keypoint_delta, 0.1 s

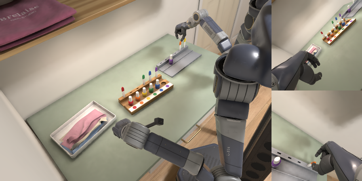R 234 755 1239, -6 100 6, -59 -8 80, 11, tips 15 28 124, 15 66 125, 6 44 74, -10 40 66, -21 40 59. L -92 737 475, -4 100 7, 47 9 -88, 21, tips 15 -28 124, 23 -65 125, 6 -65 125, -10 -40 66, -21 -39 59. Base. Camera 895, -6 70 71, 100 8 0

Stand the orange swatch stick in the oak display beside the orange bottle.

R511521515504500497498499505i500500500m500500500r500500500l500500500 L500500500502500496498500504t500500500i500499500m500499500r500500500l501500499 B500500500
